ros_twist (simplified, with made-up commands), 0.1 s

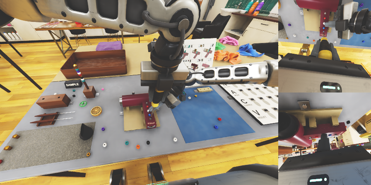R 355 -106 74, -18 69 -70, -97 -25 0, 0. L 308 -96 217, 0 0 -100, -13 -99 0, 29. Base. Head -8 47. Camera 118 -11 456, 68 -9 -73, -13 -99 0

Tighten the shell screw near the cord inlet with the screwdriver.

right_twist: {linear: {x: 0.000, y: 0.000, z: 0.000}, angular: {x: 0.00, y: 0.00, z: 0.00}}
right_gripper: {position: 0.000}
left_twist: {linear: {x: 0.016, y: -0.008, z: 0.000}, angular: {x: 0.00, y: 0.00, z: 2.02}}
left_gripper: {position: 0.020}
cmd_vel: {linear: {x: 0.000, y: 0.000}, angular: {z: 0.00}}
head: {pan: 0.00, tilt: 0.00}
